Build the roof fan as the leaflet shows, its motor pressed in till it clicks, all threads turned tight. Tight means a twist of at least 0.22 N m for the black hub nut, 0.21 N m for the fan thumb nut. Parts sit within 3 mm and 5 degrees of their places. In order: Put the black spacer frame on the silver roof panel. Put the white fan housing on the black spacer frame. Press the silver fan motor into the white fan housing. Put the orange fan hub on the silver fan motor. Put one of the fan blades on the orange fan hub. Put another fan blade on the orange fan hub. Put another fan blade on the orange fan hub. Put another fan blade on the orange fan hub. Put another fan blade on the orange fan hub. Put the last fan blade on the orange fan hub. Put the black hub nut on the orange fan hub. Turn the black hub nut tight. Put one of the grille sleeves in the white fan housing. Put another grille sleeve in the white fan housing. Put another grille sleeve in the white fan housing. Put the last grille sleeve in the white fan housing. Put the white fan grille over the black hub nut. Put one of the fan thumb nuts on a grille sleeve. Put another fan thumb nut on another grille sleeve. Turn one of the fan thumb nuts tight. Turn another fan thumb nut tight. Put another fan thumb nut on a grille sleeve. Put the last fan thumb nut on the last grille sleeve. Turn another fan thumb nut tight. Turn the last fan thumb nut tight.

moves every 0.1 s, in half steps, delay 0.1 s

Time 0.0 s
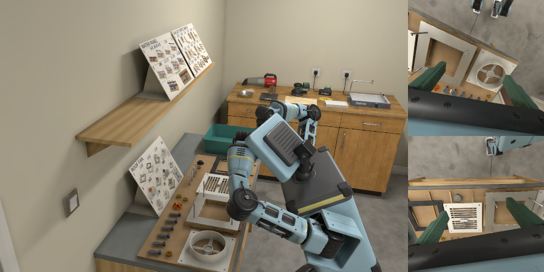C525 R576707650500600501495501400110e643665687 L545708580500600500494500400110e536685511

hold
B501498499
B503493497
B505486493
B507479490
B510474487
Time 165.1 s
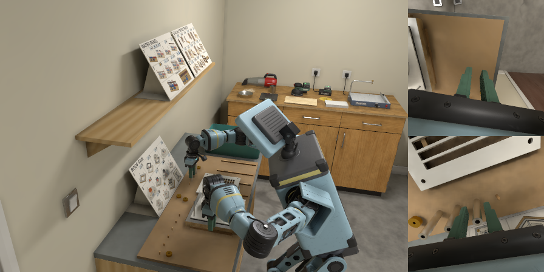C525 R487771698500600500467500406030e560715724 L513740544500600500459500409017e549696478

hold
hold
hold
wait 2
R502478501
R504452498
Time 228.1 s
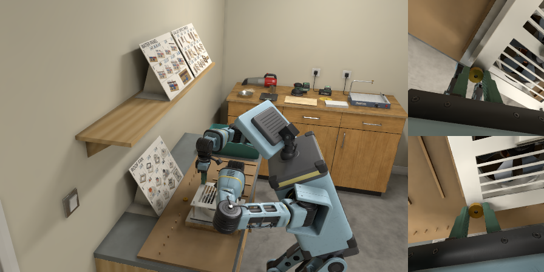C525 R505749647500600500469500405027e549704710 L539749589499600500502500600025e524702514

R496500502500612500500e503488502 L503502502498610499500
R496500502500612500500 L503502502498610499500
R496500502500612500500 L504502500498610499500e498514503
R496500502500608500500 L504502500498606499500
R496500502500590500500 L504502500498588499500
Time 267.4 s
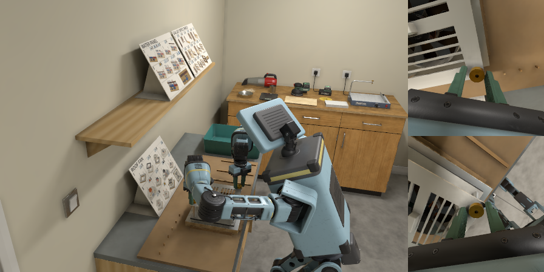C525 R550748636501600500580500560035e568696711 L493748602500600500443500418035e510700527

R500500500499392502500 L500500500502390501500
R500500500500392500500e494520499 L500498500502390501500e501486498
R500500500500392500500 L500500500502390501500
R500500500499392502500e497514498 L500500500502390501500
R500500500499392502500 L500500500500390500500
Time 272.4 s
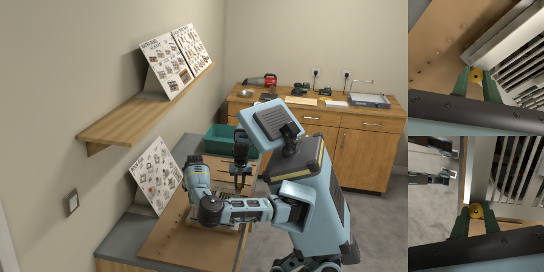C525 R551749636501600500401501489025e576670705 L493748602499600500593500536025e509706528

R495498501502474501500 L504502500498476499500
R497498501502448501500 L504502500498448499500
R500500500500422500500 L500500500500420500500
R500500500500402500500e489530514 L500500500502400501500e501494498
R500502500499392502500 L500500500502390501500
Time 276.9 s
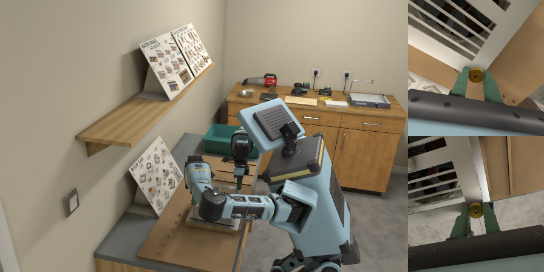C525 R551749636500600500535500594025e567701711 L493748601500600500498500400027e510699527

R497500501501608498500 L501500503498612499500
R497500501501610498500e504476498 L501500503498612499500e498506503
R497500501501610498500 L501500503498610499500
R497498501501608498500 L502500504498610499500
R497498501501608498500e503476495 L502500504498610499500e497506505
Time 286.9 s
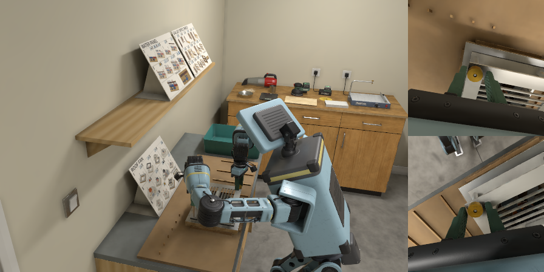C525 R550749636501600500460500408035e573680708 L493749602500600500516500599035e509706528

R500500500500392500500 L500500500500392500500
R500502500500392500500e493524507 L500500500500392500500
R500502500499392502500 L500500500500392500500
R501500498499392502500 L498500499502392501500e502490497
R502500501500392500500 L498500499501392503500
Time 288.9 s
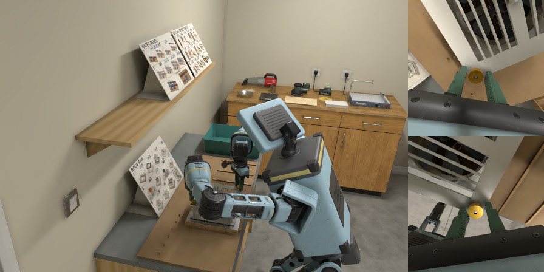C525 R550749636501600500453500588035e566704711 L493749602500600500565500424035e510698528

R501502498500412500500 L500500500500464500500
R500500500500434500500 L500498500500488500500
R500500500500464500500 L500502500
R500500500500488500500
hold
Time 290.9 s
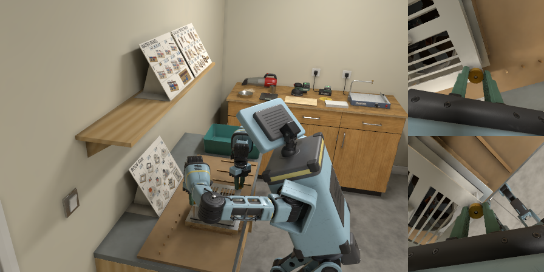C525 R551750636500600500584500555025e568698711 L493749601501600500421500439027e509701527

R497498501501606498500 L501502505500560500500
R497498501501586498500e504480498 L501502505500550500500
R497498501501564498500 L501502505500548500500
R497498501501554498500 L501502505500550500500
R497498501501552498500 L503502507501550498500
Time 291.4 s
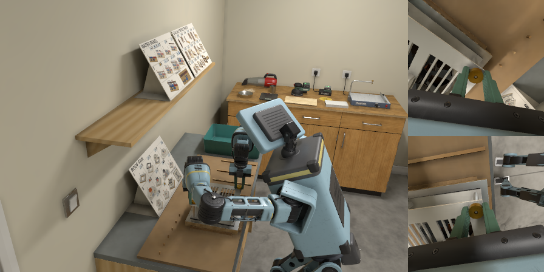C525 R551750636500600500598500478025e569693711 L493749601500600499401500488027e509702527

R497498501498550499500 L503502507501550498500
R497498501498550499500e504486498 L503502507501548498500
R497498501500550500500 L503502507501548498500
R497498501500550500500 L504502505501550498500
R497498501500550500500 L504502505501550498500
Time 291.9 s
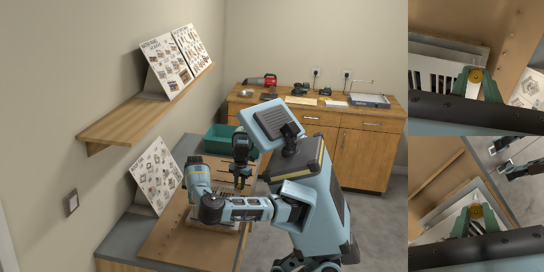C525 R551750636500600500577500436025e569690711 L493749601499600500405500532027e509703527

R497498501501550498500 L506502506499550497500e500498500
R497498501499550497500e504486498 L506500506499550497500
R497498501500548500500 L504500505499548497500
R496498500500538500500 L503500502501536498500
R497498501500526500500 L502500501500524500500
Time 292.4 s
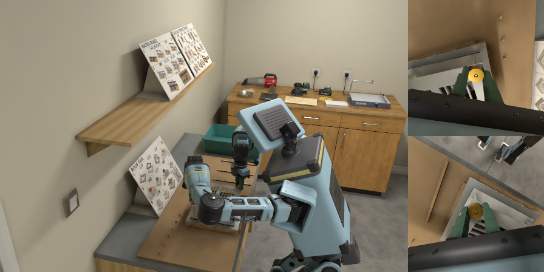C525 R551750636501600500542500409025e570687710 L493749602500600500428500570027e509703528

R497498501500520500500 L502500501500518500500
R500500500500498500500 L500500500500498500500
L498500499
hold
hold
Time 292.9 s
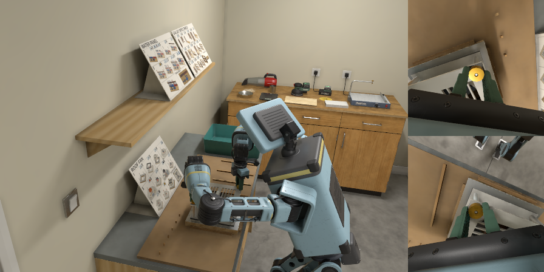C525 R551750636501600500537500407025e570687710 L493749602500600500433500574026e509704528

hold
L498500499500518500500
L498500499500538500500
L498500499500546500500
L500500500500548500500
L500500500500550500500
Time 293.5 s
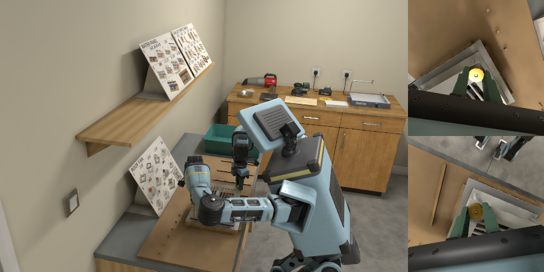C525 R551750636501600500537500407025e570687710 L493749602500600500454500589026e509705527

L499500502500548500500e501494498
R500500500500500500500 L500500500500482500500
hold
hold
hold
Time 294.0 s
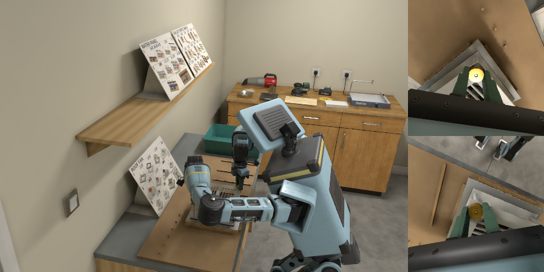C525 R551750636501600500537500407025e570687710 L493749602500600500460500591025e509704527

hold
R500500500500504500500 L500500500500502500500
R500500500500508500500 L500500500500506500500
R500500500500512500500 L500500500500510500500
R500500500500512500500 L500500500500512500500
R500500500500508500500
hold
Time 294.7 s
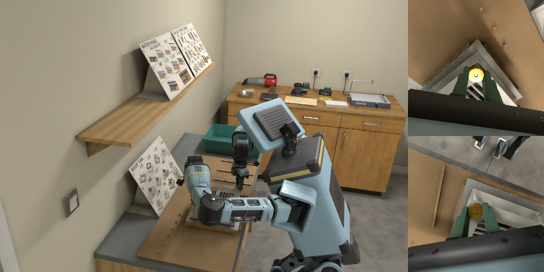C525 R551750636501600501532500405025e570686710 L493749602500600500463500593025e509704527

R500500500500504500500
hold
hold
R500500500500502500518 L500500500500502500518
hold
hold
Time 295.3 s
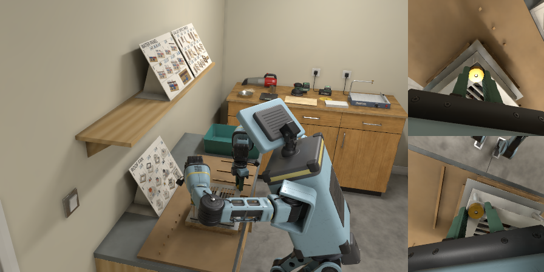C525 R551750636501600501531500405040e570686710 L493749602500600500464500593025e509704527

hold
hold
L500500500500502500500
hold
hold
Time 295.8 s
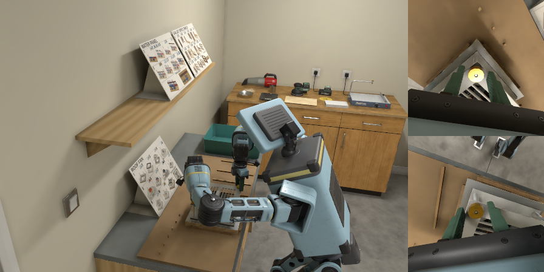C525 R551750636501600501530500405043e570686710 L493749602500600500465500594043e509704527

R500482500 L500478500
R500462500 L500450496
R499438509 L504424479
R498424522 L508412453
R492428551e542474535 L512422418e529458433
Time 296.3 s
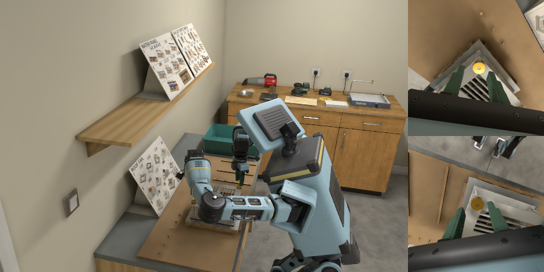C525 R550740637501600501530500405043e572683710 L493737598500600500465500594043e510701527

R489444580e554488554 L515444392e540466407
R485456597e558504562 L516456386e543484402
R485462601500500500500e558510559 L516462393e545498415
R485468597e552510548 L512472416e539496437
R487472586e545508537 L508480441e529492457
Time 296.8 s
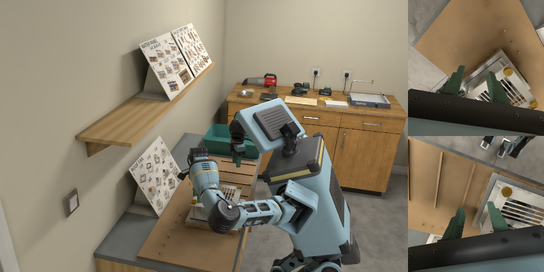C525 R547727660501600500530500405043e586681723 L497723571499600501466499594043e520694505

R491480565 L503490472e516490482
R493488542 L501498491
R496492521
hold
hold
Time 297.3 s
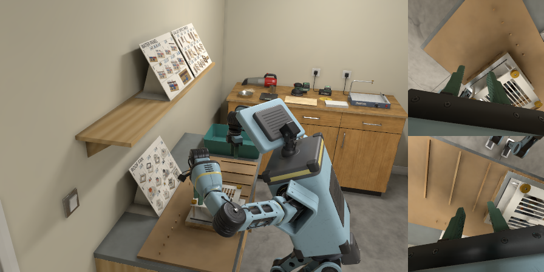C525 R545722673501600500530500405043e593683730 L498721566500600500466500594043e524693499

hold
hold
hold
hold
hold
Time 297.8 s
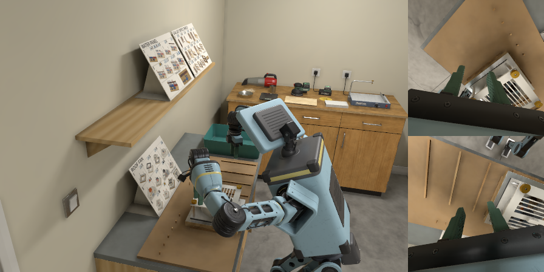C525 R545722672501600501530500405043e593683730 L498722566500600500466500594043e524693499

hold
hold
hold
hold
hold
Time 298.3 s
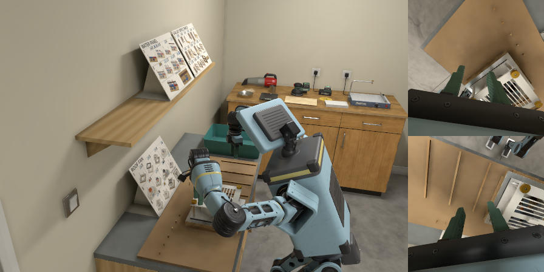C525 R545722672501600501530500405043e593683730 L498722566500600500466500594043e524693499

done
